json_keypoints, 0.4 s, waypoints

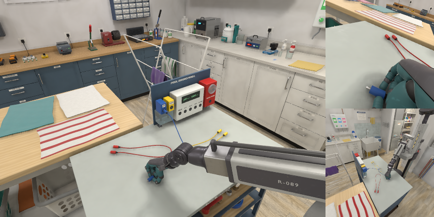R 600 345 -4, -8 36 -93, 99 17 -1, 0, tips 17 33 104, 19 61 104, 7 36 87, -9 31 78, -18 33 70. Base. Camera 87 557 708, 74 -41 -53, -51 -86 -4
{"arm": {"points": [608.7, 301.5, 107.6, 589.8, 342.9, -3.8, 609.5, 346.3, -4.1], "thumb": [17.4, 33.4, 103.7], "index": [18.5, 60.9, 104.2], "middle": [6.6, 35.8, 86.8], "ring": [-9.1, 31.3, 78.3], "little": [-18.5, 32.5, 70.1]}, "base": [0.0, 0.0, 0.000]}

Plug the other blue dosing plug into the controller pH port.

{"arm": {"points": [608.6, 301.7, 104.9, 589.7, 343.0, -6.6, 609.4, 346.5, -6.9], "thumb": [20.7, 54.3, 91.0], "index": [23.1, 40.8, 89.7], "middle": [6.6, 33.8, 82.8], "ring": [-8.1, 30.3, 74.3], "little": [-16.4, 31.3, 65.8]}, "base": [0.1, -0.1, 0.000]}
